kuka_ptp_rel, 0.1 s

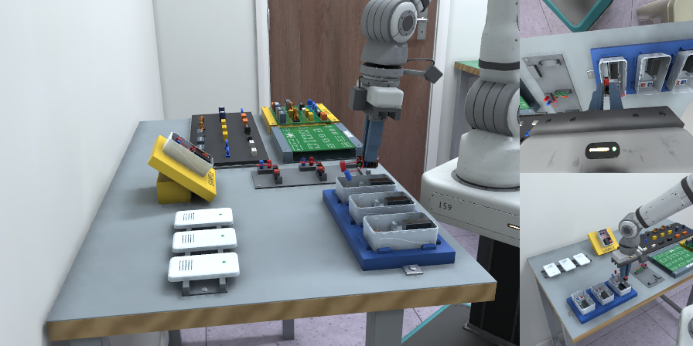R joints 9 -1 131 -4 44 -150, 415 -66 915, 8 -6 -99, 59 81 0, 10. Torso joints 377. Camera 1133 454 1200, -62 -70 -34, -74 67 -3

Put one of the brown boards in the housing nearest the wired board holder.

PTP_REL {A1 0.04, A2 0.36, A3 0.30, A4 -0.05, A5 -0.68, A6 0.03}
GRIP(6.9)
